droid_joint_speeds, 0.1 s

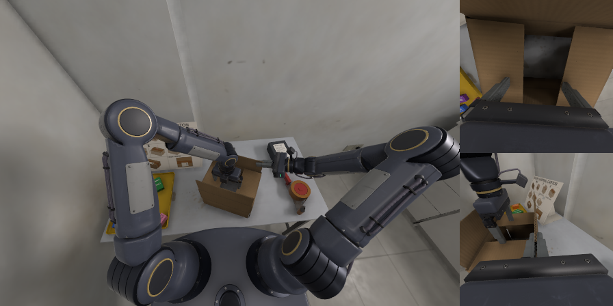R joints 39 39 14 115 62 51 27, 446 -158 264, 34 88 -34, 93 -36 0, 3. L joints -17 50 19 108 -47 46 48, 385 -5 201, 0 1 -100, -38 -93 -1, 110. Torso joints 590. Base. Camera 47 -4 867, 61 -2 -79, -4 -100 0

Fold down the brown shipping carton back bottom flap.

[0.11, -0.04, 0.10, 0.16, 0.13, -0.16, -0.49, 1.00, 0.00, 0.00, 0.00, 0.00, 0.00, 0.00, 0.00, 0.00, 0.000, 0.000, 0.000, 0.00]
